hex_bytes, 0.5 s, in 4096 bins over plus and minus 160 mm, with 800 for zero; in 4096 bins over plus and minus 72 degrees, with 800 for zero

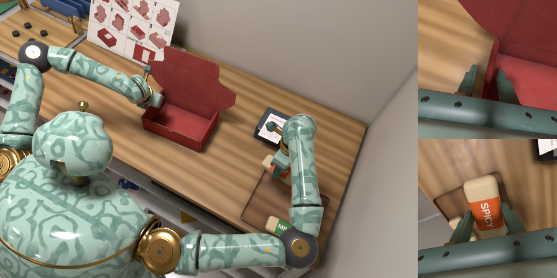R 267 870 476, 0 100 0, 63 0 78, 51. L -161 928 784, 16 85 50, 92 6 -39, 36. Base. Camera 1821, 4 83 55, 100 -5 0

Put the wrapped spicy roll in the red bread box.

EB88567D47FA806AF18E99B2527546577840B4198B800800800
